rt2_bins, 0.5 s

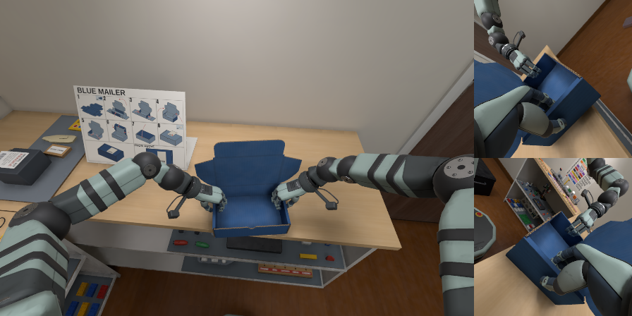R 502 -104 869, -1 5 -100, -14 99 5, 11, tips 12 27 104, 18 51 105, 3 50 105, -10 50 102. L 467 116 869, 1 -5 -100, -19 98 -5, 13, tips 13 -26 104, 18 -53 105, 3 -52 105, -11 -50 102. Base. Head 6 49. Camera 134 9 1512, 66 7 -75, 11 -99 0

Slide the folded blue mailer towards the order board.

0 128 128 128 128 128 128 236 128 126 128 128 123 128 128 128 128 128 128 128 128 128 128 128 128 128 236 128 128 128 128 133 128 128 130 128 129 128 128 128 128 128 128 128
